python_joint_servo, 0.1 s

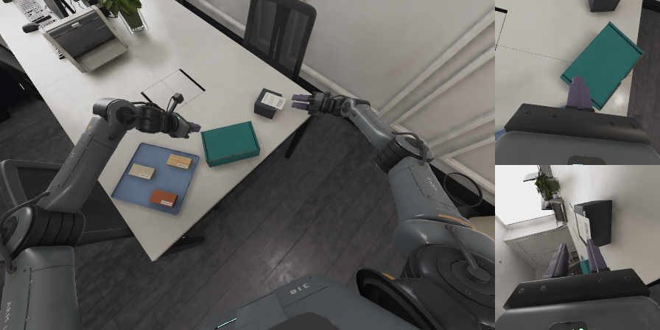R joints 50 48 -62 37 -24 54 -46, 679 -439 118, 68 69 -24, -17 -17 -97, 36. L joints 72 24 -70 70 -63 -5 -117, 648 38 180, 26 -51 -82, -90 -45 0, 0. Torso joints 390. Base. Camera 213 -20 748, 35 -13 -93, -35 -94 0
right.servo_j([0.877, 0.837, -1.077, 0.642, -0.418, 0.948, -0.809])
right.gripper.move(0.036)
left.servo_j([1.265, 0.422, -1.230, 1.224, -1.100, -0.092, -2.034])
left.gripper.move(0.000)
torso.move(0.390)
base.move(0.000, 0.000, 0.000)

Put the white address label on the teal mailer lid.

right.servo_j([0.876, 0.856, -1.068, 0.679, -0.422, 0.930, -0.799])
left.servo_j([1.281, 0.424, -1.235, 1.229, -1.108, -0.084, -2.021])
torso.move(0.364)
